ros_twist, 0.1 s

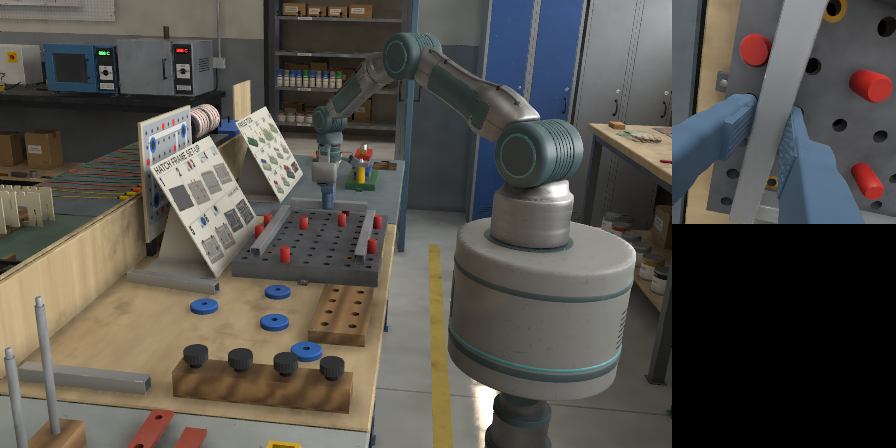R 646 -344 80, 0 1 -100, -30 95 1, 24. Base. Camera -126 1266 598, 40 -86 -31, -90 -43 2

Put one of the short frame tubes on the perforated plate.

twist: {linear: {x: -0.002, y: 0.000, z: -0.069}, angular: {x: 0.00, y: 0.00, z: 0.00}}
gripper: {position: 0.014}
cmd_vel: {linear: {x: 0.000, y: 0.000}, angular: {z: 0.00}}
